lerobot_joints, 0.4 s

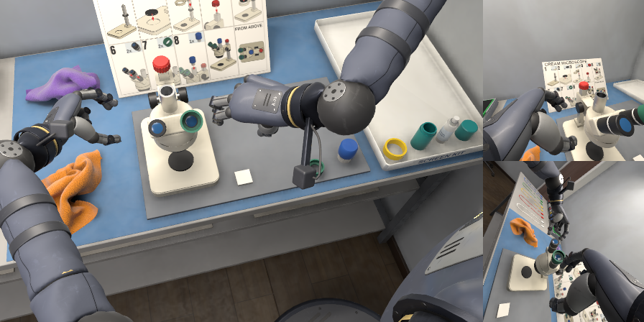R joints 93 20 -114 124 22 -77 82, 477 11 1093, 39 -13 -91, 77 58 25, 60, tips 15 10 124, 23 84 126, 6 84 125, -10 40 66, -21 39 60. L joints 45 27 -29 56 95 -59 -26, 669 172 1034, -10 -65 -75, -89 40 -23, 56, tips 15 -11 124, 24 -82 126, 6 -83 126, -10 -40 66, -21 -39 60. Torso joints 852. Base. Camera 158 287 1671, 39 -34 -86, -63 -78 2
{"right_j1.pos": 92.9, "right_j2.pos": 20.2, "right_j3.pos": -113.6, "right_j4.pos": 124.2, "right_j5.pos": 22.3, "right_j6.pos": -76.7, "right_j7.pos": 81.8, "right_grip.pos": 62, "right_thumb_x.pos": 15.2, "right_thumb_y.pos": 9.6, "right_thumb_z.pos": 124.5, "right_index_x.pos": 23.5, "right_index_y.pos": 84.3, "right_index_z.pos": 125.6, "right_middle_x.pos": 6.2, "right_middle_y.pos": 83.9, "right_middle_z.pos": 125.3, "right_ring_x.pos": -9.6, "right_ring_y.pos": 40.3, "right_ring_z.pos": 65.8, "right_little_x.pos": -21.2, "right_little_y.pos": 39.2, "right_little_z.pos": 59.7, "left_j1.pos": 44.8, "left_j2.pos": 27.3, "left_j3.pos": -28.6, "left_j4.pos": 56.0, "left_j5.pos": 95.2, "left_j6.pos": -59.2, "left_j7.pos": -25.7, "left_grip.pos": 59, "left_thumb_x.pos": 15.0, "left_thumb_y.pos": -11.1, "left_thumb_z.pos": 124.3, "left_index_x.pos": 23.8, "left_index_y.pos": -82.2, "left_index_z.pos": 125.6, "left_middle_x.pos": 6.2, "left_middle_y.pos": -82.8, "left_middle_z.pos": 125.5, "left_ring_x.pos": -9.9, "left_ring_y.pos": -39.9, "left_ring_z.pos": 65.8, "left_little_x.pos": -21.2, "left_little_y.pos": -38.9, "left_little_z.pos": 59.5, "t1.pos": 852.0, "forward.pos": 0.0, "left.pos": 0.0, "turn_left.pos": 0.0}

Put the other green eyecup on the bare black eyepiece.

{"right_j1.pos": 87.8, "right_j2.pos": 42.8, "right_j3.pos": -117.0, "right_j4.pos": 129.9, "right_j5.pos": 19.2, "right_j6.pos": -54.3, "right_j7.pos": 81.5, "right_grip.pos": 62, "right_thumb_x.pos": 15.2, "right_thumb_y.pos": 9.7, "right_thumb_z.pos": 124.5, "right_index_x.pos": 23.5, "right_index_y.pos": 84.6, "right_index_z.pos": 125.7, "right_middle_x.pos": 6.2, "right_middle_y.pos": 83.7, "right_middle_z.pos": 125.3, "right_ring_x.pos": -9.7, "right_ring_y.pos": 41.1, "right_ring_z.pos": 65.2, "right_little_x.pos": -21.2, "right_little_y.pos": 38.6, "right_little_z.pos": 59.3, "left_j1.pos": 44.8, "left_j2.pos": 27.2, "left_j3.pos": -28.6, "left_j4.pos": 55.7, "left_j5.pos": 95.2, "left_j6.pos": -59.2, "left_j7.pos": -26.0, "left_grip.pos": 59, "left_thumb_x.pos": 15.2, "left_thumb_y.pos": -10.5, "left_thumb_z.pos": 124.4, "left_index_x.pos": 23.7, "left_index_y.pos": -82.8, "left_index_z.pos": 125.6, "left_middle_x.pos": 6.9, "left_middle_y.pos": -82.7, "left_middle_z.pos": 125.5, "left_ring_x.pos": -9.9, "left_ring_y.pos": -40.0, "left_ring_z.pos": 65.9, "left_little_x.pos": -21.1, "left_little_y.pos": -39.5, "left_little_z.pos": 58.8, "t1.pos": 853.5, "forward.pos": 0.2, "left.pos": 0.0, "turn_left.pos": 0.0}
